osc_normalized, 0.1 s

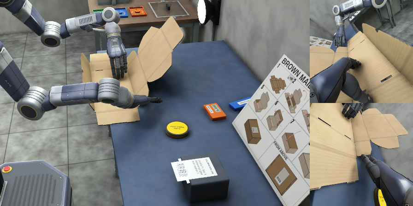R 601 -250 824, 30 -7 -95, 53 84 11, 28, tips 55 104 75, 27 143 97, 4 151 106, -17 142 101, -40 123 85. L 514 123 835, 1 -3 -100, -9 100 -3, 96, tips 15 12 123, 21 -106 124, 4 -106 125, -13 -107 122, -29 -104 102. Base. Camera 506 -1357 1638, 11 83 -55, 99 -12 0

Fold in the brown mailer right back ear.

[-0.043, 0.037, -0.014, 0.032, 0.018, 0.023, 0.41, 0.000, 0.000, 0.000, 0.000, 0.000, 0.000, 0.000, 0.000, 0.000, 0.000, 0.000, 0.000, 0.000, 0.000, 0.000, 0.000, 0.000, 0.000, 0.000, 0.000, 0.000, -0.82, 0.000, 0.000, 0.000, 0.000, 0.000, 0.000, 0.000, 0.000, 0.000, 0.000, 0.000, 0.000, 0.000, 0.000, 0.000, 0.000, 0.000, -0.002]
